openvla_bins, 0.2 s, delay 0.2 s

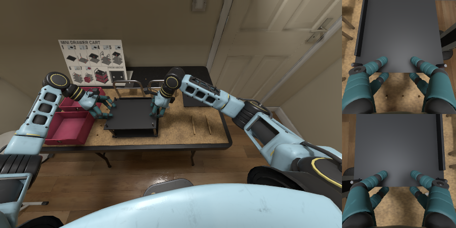R -82 -19 591, -44 52 73, -2 -82 57, 44, tips 19 -30 131, 19 30 131, -19 31 131, -19 -30 131. L -316 -15 587, 55 47 69, 3 82 -57, 44, tips 19 30 131, 19 -30 131, -19 -30 131, -19 31 131. Base. Camera 601, 0 -58 -82

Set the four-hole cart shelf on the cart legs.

132 109 114 134 133 127 4 128 129 127 128 126 126 128 125 126 128 129 126 127 110 113 132 124 130 0 128 126 127 128 130 126 128 130 126 128 126 126 128 128 128
